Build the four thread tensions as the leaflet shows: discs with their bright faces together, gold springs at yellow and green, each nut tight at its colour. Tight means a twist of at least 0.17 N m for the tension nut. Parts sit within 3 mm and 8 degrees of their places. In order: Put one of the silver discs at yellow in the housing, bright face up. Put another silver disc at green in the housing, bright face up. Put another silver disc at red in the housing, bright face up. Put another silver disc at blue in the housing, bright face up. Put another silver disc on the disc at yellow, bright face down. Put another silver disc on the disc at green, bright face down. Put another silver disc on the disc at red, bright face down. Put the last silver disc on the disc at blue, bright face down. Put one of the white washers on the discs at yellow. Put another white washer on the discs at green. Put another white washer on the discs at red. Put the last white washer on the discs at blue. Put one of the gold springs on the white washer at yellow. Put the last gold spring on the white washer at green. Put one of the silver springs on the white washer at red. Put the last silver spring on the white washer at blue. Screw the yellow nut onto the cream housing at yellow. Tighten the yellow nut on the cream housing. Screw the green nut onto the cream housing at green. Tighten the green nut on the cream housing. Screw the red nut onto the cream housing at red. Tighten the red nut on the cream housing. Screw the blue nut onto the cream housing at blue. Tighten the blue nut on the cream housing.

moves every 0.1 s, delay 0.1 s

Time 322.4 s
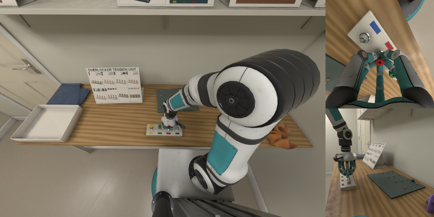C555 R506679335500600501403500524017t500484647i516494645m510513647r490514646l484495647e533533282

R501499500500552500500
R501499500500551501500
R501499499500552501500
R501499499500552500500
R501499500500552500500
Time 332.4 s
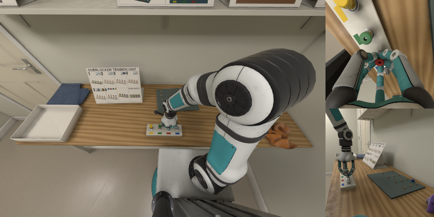C555 R506679335500600499598500518017t500484646i514493646m510513645r491514646l484496646e533533283

hold
hold
Rr502479488
hold
R501497499
hold
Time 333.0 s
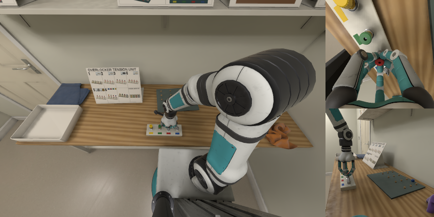C555 R506679335500600499598500518017t500484646i514493646m509514645r491514646l484496646e533533283

hold
Rt500508496i490507494m492494495r501487494l514496493
Rt500501499i498502499m498499499r500498499l503499499
Rt500499500i501500500m500501500r500501500l499500500
R501498499m500501500
Rt500500499i501501500r500500499l500499500
Rt500499499i501501499m500501499r499500499l500499499
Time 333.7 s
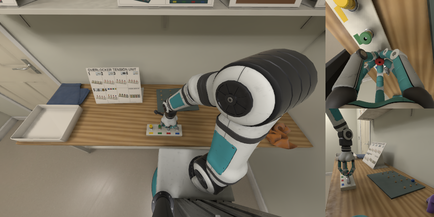C556 R510676337500600499599500516021t500481647i516491647m511515646r490516646l482496647e536530285

Rt500496499i504500499m502503499r497503499l496498499
Rt500494500i507500499m504506499r496505500l494497499
Rm503504501r497504501
Ri504501501r498502501l497499501
hold
